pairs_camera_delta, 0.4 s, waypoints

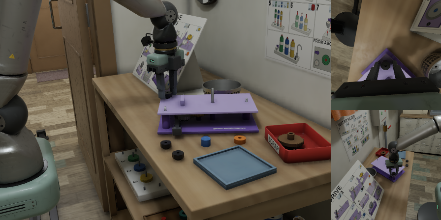R 7 -52 1078, 5 93 35, 69 -29 66, 38. Base. Camera 1214, -5 -93 -35

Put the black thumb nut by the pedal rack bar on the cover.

position x=-1 y=-24 z=-13 rotation rx=-0.1 ry=-1.8 rz=-0.7 | base forward=+0 left=+0 turn_left=+0.0
